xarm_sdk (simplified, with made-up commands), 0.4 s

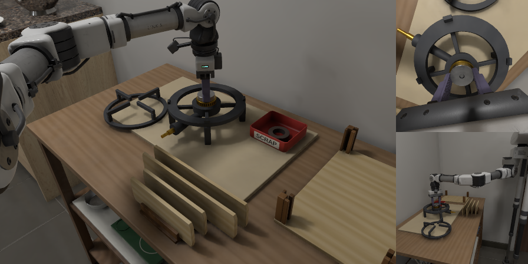R 825 216 872, 0 0 -100, 72 69 1, 46. Base. Camera 242 -353 1329, 56 59 -59, 70 -71 -5
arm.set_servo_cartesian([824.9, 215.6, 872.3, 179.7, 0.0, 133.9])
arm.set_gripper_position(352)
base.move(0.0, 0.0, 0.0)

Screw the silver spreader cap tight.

arm.set_servo_cartesian([824.5, 216.5, 872.4, 180.4, -0.3, 85.6])
arm.set_gripper_position(277)
base.move(0.1, 0.0, 0.0)
